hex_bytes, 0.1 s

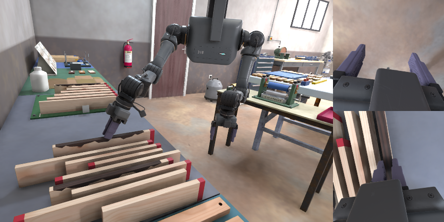R -203 373 686, -41 88 -22, -47 0 88, 17. L 318 463 891, 0 100 0, -100 0 7, 94. Base. Camera 489, 3 35 93, 100 -7 0

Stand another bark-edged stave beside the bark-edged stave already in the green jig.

8728B8740800800800FEB800800800800800800000800800800
